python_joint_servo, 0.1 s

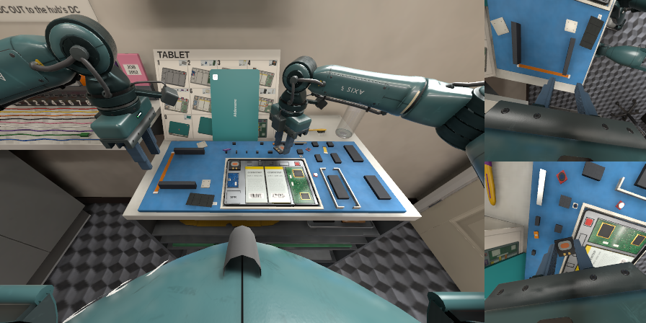R joints 95 31 -91 90 -86 91 -60, 499 -125 59, 1 1 -100, -88 -48 -1, 33. L joints 101 55 -82 120 -76 102 -23, 375 210 132, 1 0 -100, -100 0 -1, 39. Torso joints 259. Base. Head 0 46. Camera 110 0 389, 70 0 -72, 0 -100 0
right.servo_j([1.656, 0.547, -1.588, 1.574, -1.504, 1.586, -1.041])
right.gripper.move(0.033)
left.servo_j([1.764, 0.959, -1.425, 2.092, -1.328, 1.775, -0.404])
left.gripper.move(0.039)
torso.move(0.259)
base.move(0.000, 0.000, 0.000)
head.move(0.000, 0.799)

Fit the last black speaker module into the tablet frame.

right.servo_j([1.656, 0.525, -1.552, 1.702, -1.477, 1.580, -1.151])
right.gripper.move(0.025)
